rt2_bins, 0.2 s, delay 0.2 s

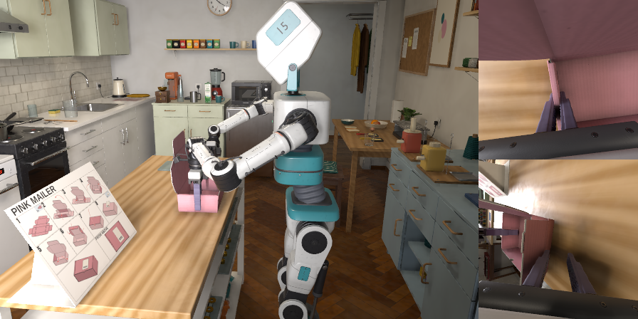R 444 -206 44, -1 71 -70, 0 -70 -71, 40. L 442 115 25, 0 0 -100, 1 -100 0, 9. Base. Camera 163 1542 640, 8 -96 -28, -100 -8 0

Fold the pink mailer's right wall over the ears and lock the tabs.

0 128 128 128 131 126 128 175 128 128 128 128 128 128 247 128 128 128
